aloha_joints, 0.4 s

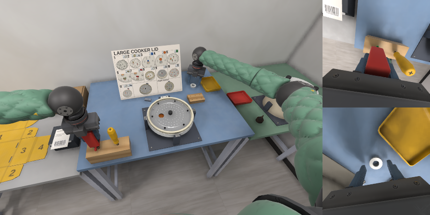R joints 63 43 -70 75 71 -86 60, 909 -377 39, 0 0 -100, -52 -86 0, 60. L joints 87 60 -102 141 -103 82 -95, 491 212 169, 0 0 -100, 6 -100 0, 42. Torso joints 782. Base. Head -10 48. Camera 142 -13 689, 66 -11 -74, -17 -99 0
[1.516, 1.050, -1.775, 2.455, -1.798, 1.436, -1.660, 0.38, 1.097, 0.754, -1.214, 1.310, 1.234, -1.496, 1.049, 0.55, 0.782, 0.000, 0.000, 0.000, -0.169, 0.831]

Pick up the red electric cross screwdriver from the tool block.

[1.593, 1.064, -1.704, 2.477, -1.668, 1.489, -1.670, 0.29, 1.097, 0.755, -1.215, 1.313, 1.234, -1.496, 1.051, 0.55, 0.782, 0.000, 0.000, 0.000, -0.170, 0.830]
